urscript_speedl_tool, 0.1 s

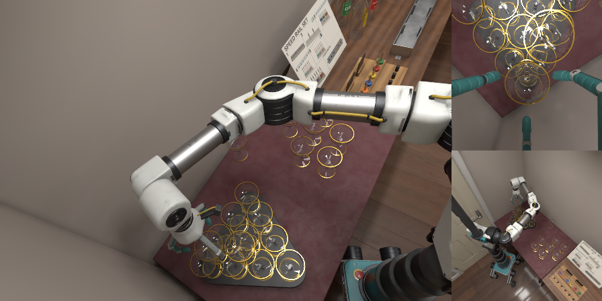R -222 779 195, 0 100 0, -16 0 -99, 94, tips 0 -53 199, 46 26 200, -46 27 200. Base. Camera 1069, -17 83 53, 98 20 0

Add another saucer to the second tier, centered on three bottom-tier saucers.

speedl(in_tool([-0.006, -0.003, 0.003, 0.00, 0.00, 0.00]), a=5)
rq_move(117)
set_thumb([0.000, 0.000, 0.000])
set_index([0.000, 0.000, 0.000])
set_middle([0.000, 0.000, 0.000])
set_base([-0.036, 0.020, -0.20])
